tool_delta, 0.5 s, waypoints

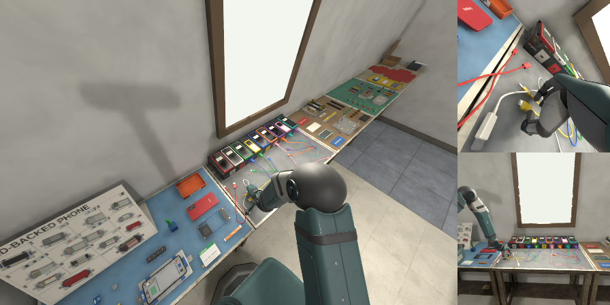R 131 816 357, 13 99 5, -30 -1 95, 14, tips 18 27 106, 17 68 108, 6 43 74. Base. Head 52 50. Camera 825, 0 77 64, 100 0 0

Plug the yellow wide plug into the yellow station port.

R501487515500500500499t500500500i500500500m500500500 B500500500
